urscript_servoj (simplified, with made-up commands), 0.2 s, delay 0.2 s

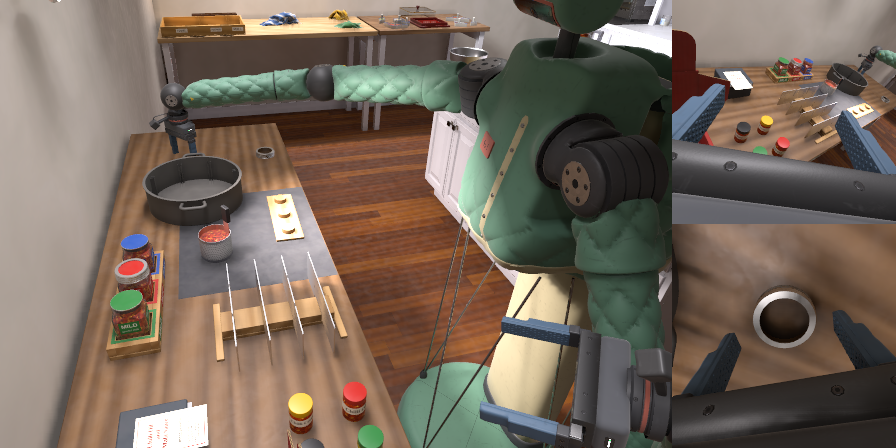R joints 74 51 -76 45 -98 84 -50, 921 -738 51, 0 0 -100, 68 -73 0, 92. L joints -5 29 65 136 -75 89 -15, 415 545 360, 79 -59 -18, -57 -81 14, 110. Torso joints 716. Base. Camera 671 856 784, -16 -82 -56, -98 17 2
right: servoj([1.2934, 0.8892, -1.3266, 0.7797, -1.7135, 1.4629, -0.8735])
right: rq_move(42)
left: servoj([-0.0936, 0.5084, 1.1335, 2.3731, -1.3054, 1.5491, -0.2579])
left: rq_move(0)
set_torso([0.716])
set_base([0.000, 0.000, 0.0000])

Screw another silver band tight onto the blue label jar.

right: servoj([1.2634, 0.8758, -1.3267, 0.7540, -1.7105, 1.4290, -0.8863])
set_base([0.000, 0.000, 0.0002])
